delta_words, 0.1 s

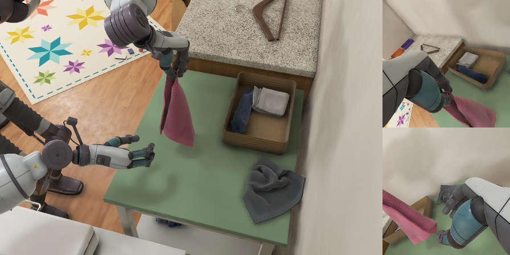R -159 913 716, 56 42 71, 78 0 -62, 40, tips 22 28 153, 30 88 154, 6 89 155. L -51 730 838, 4 100 4, -69 6 -72, 0, tips 20 -49 152, 30 -69 155, 6 -67 153. Camera 1079, 0 76 65, 100 1 0

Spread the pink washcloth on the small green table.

R right 1 up 1 tipaway 0 open 1t500499500i500500501m500500500 L left 1 up 1 near 1 tipaway 0t504481493i499513495m500505498
